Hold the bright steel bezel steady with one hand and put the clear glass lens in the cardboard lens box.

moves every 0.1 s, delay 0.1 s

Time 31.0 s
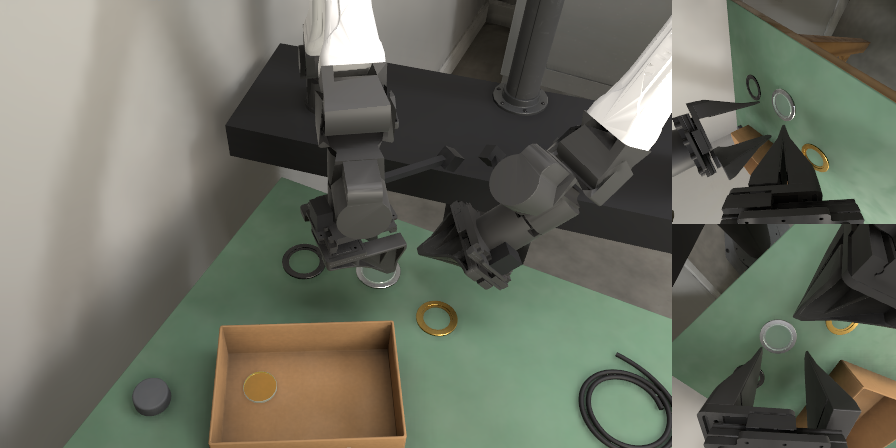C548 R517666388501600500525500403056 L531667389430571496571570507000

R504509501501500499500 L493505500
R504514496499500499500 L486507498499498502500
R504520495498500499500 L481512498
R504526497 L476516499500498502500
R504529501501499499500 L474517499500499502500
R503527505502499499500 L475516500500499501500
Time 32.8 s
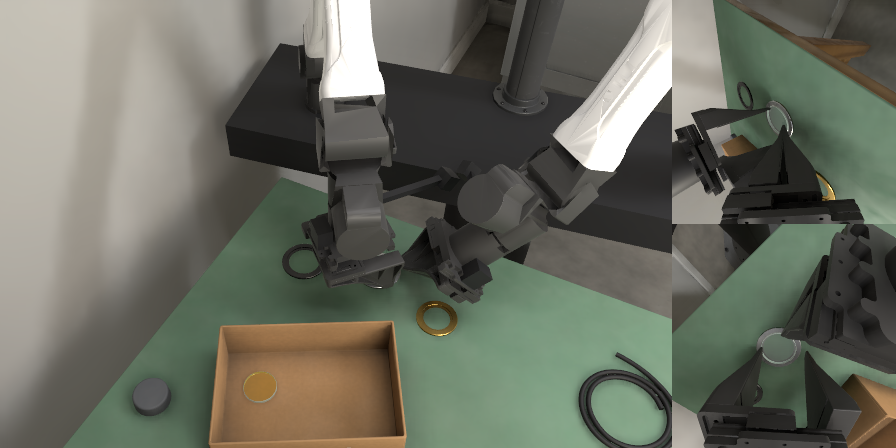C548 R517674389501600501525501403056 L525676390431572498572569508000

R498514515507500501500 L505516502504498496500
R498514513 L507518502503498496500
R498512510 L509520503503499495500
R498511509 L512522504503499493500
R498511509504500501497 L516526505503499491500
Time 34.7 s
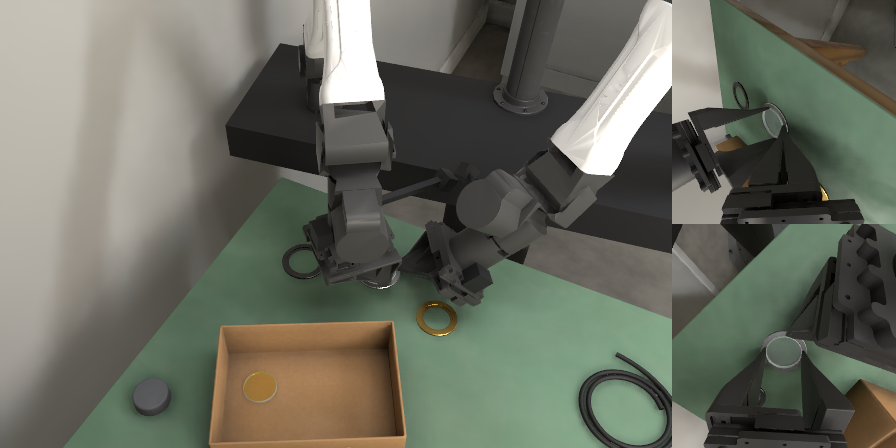C548 R517676390501600504525503403047 L525678390433574498573567510000

R494460511505501501500
R489456511511505502500
R485455503514509503500
R480455482512514503500
R477458461508519503500 L521530507
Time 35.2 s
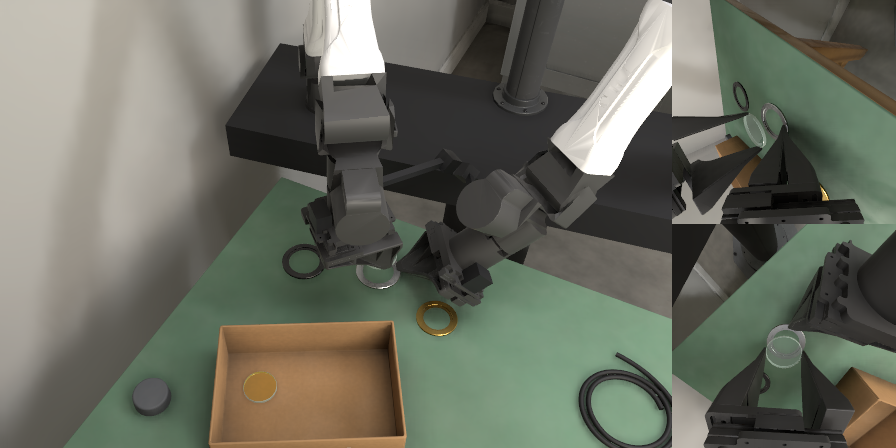C548 R516665390501600507523506403047 L525678390432574498573567510000

R474469444505521503500
R473483434504522503500 L521530507
R473494432504521503500
R473502433504520503500
R475509438503517503500
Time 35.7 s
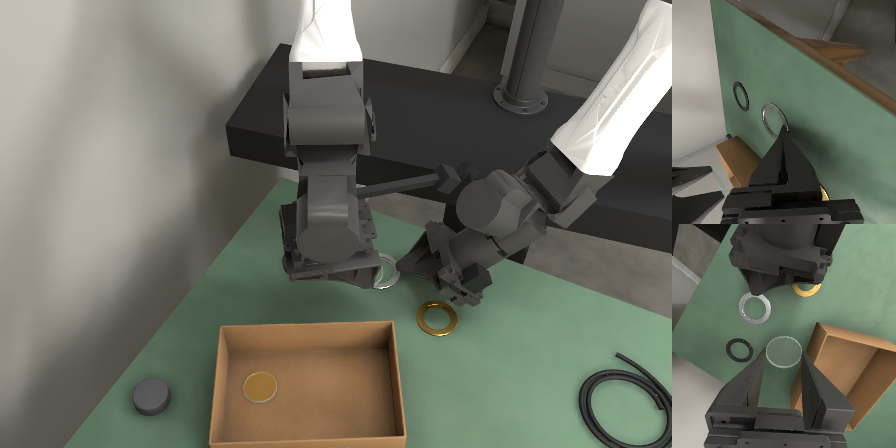C548 R508654368501600506503506400047 L525678390432574498573568510000

R477513443502514502500
R479517447499510502500
R482520451496507501500
R486519464496504501500
R490515479498503501500
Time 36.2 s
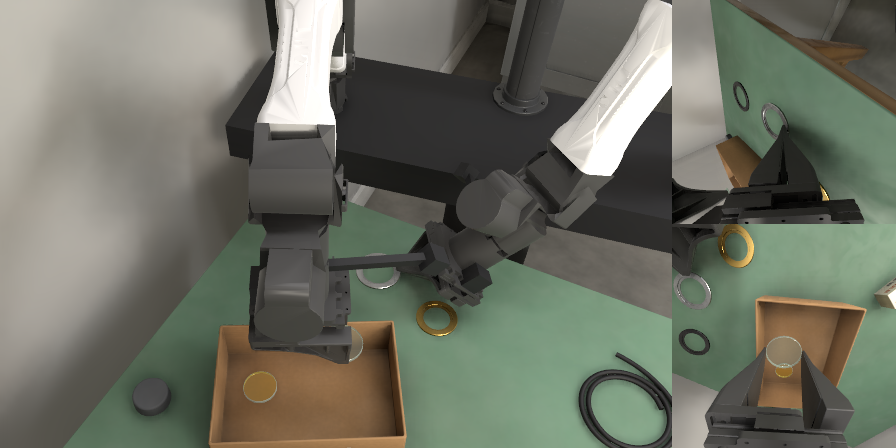C548 R502657345500600500491500400047 L525678390432574498573568510000

hold
hold
hold
hold
R498522496501501501496
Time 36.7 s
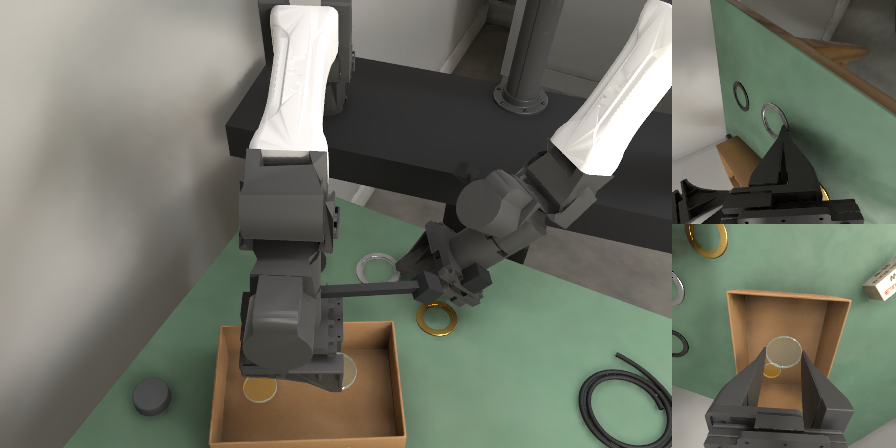C548 R501659342500600498490498400047 L525678390432574498573568510000

R501539493500501501509
R502552492501501501500
R503563494503501501500
R503566498506501501500
R503560500506501501500
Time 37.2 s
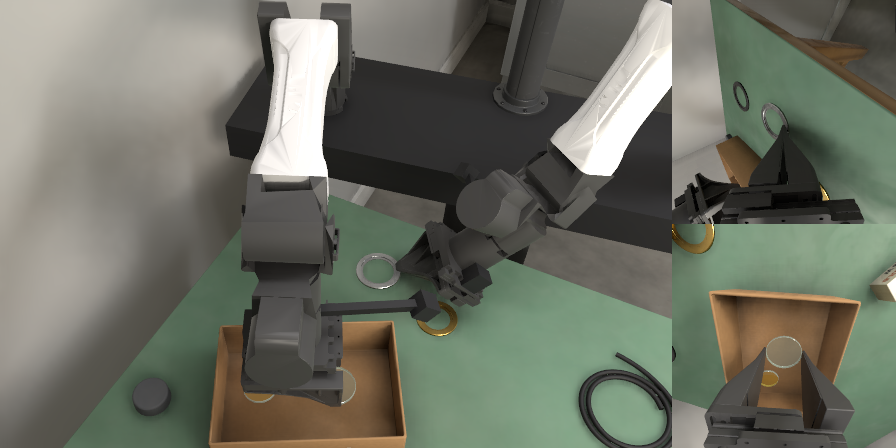C548 R501669341500600500490500400047 L525678390432574498573568510000

R503547503506501501500
R503536505505501501500
R502528507505501501500
R502530509506501501500
R502531510
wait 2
R500508503501500501500
R499489497497500501510
R499483495496500501509
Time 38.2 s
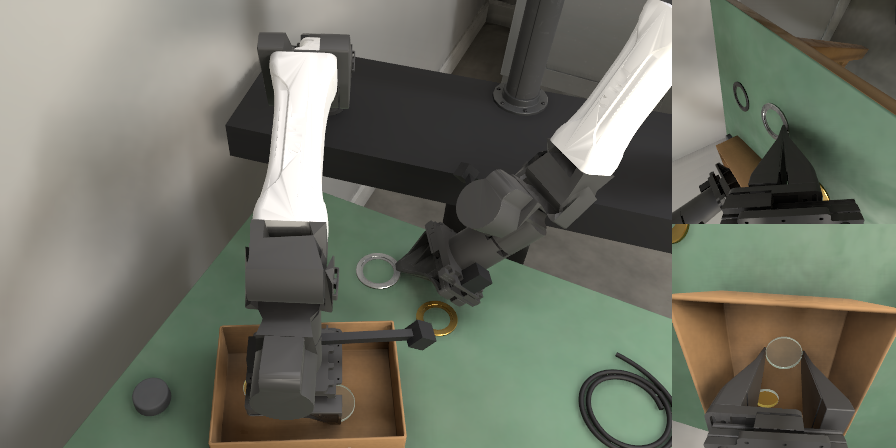C548 R501676341500600502490502401049 L525678390432574498573568510000

R499479495 L521529507
R500468499497500500500 L518522506502499490500
R501456504498500499500 L515513505502499492500
R501441511 L512505503501499494500
R500427515 L509497501500499496500
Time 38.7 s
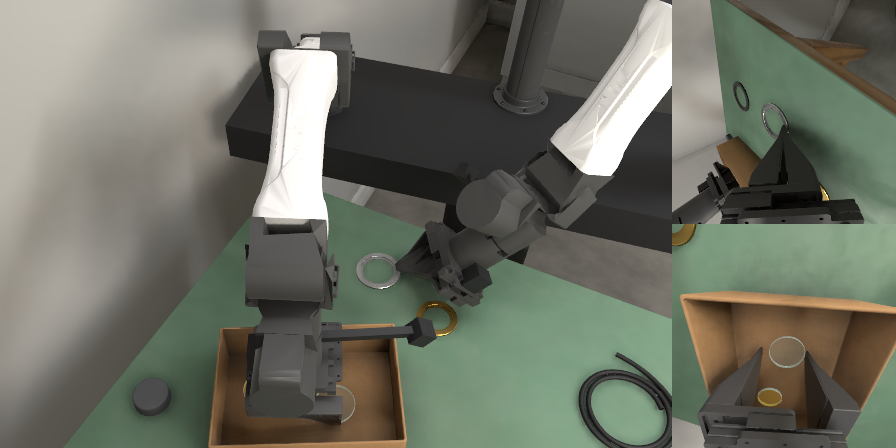C548 R501673342500600504490504401056 L525678390432573498573568510000

R500416517494499499500 L507488500
R500412519492499499500 L508480500501500495500
R500419518491499499500 L516472504502501495500
R500434518492499499500 L524465507503503495500
R500455514 L529458508
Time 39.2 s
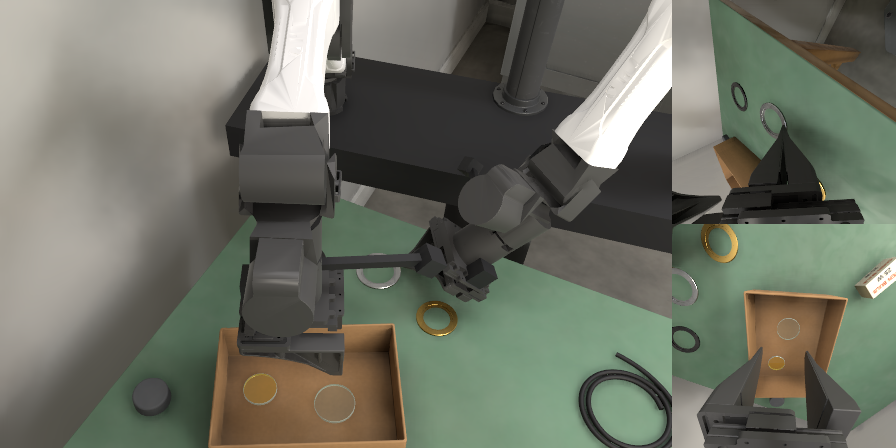C548 R501647345500600493490493401056 L528674391435576499576564511000

R500474511 L533454507502503499500
L533458505501502501500
L528463502500500503500
R499495506 L520474501
hold
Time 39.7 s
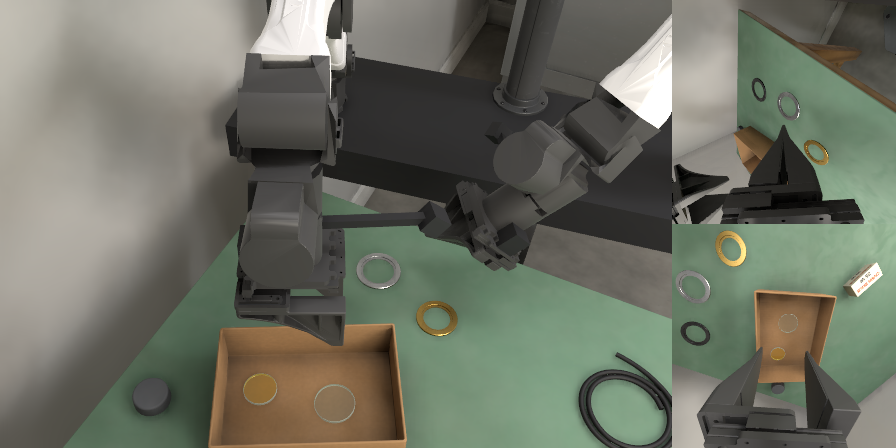C548 R501642347500600491490491401056 L534659391432574498573567510000

L509493502500501500500
hold
hold
hold
hold
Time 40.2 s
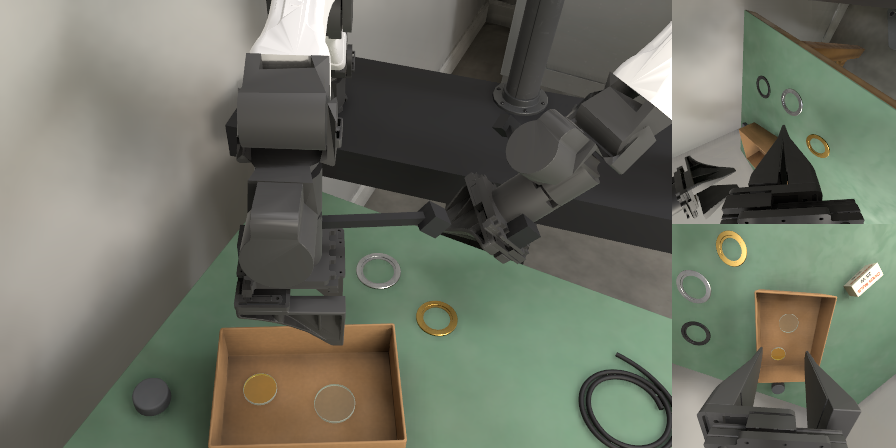C548 R501642347500600491490491401056 L535657390432573497573568510000

hold
hold
hold
hold
hold
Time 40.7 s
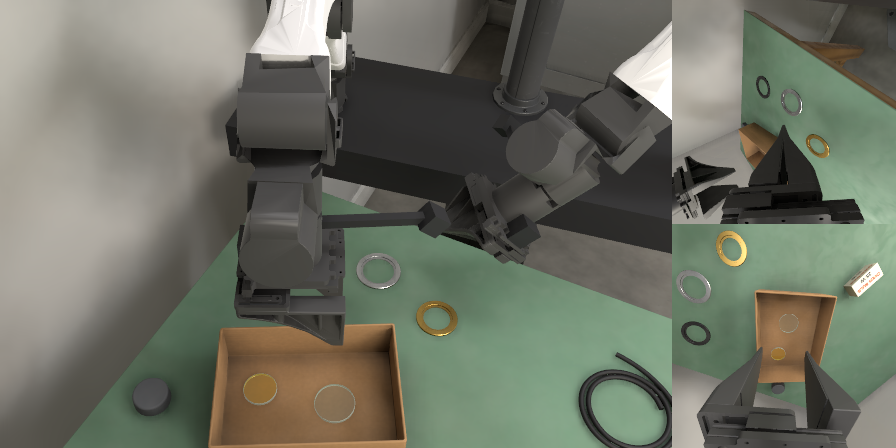C548 R501642347500600491490491401056 L535657390432573497573568510000

hold
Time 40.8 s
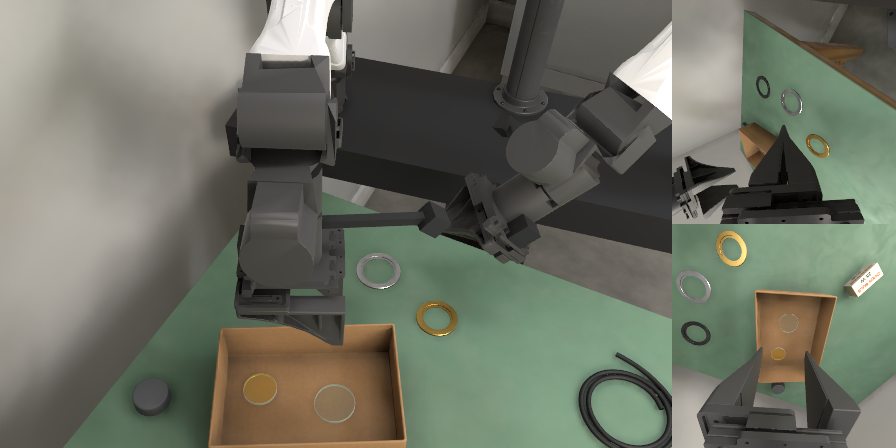C548 R501642347500600491490491401056 L535657390432573497573568510000

hold
hold
hold
hold
hold
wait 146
done
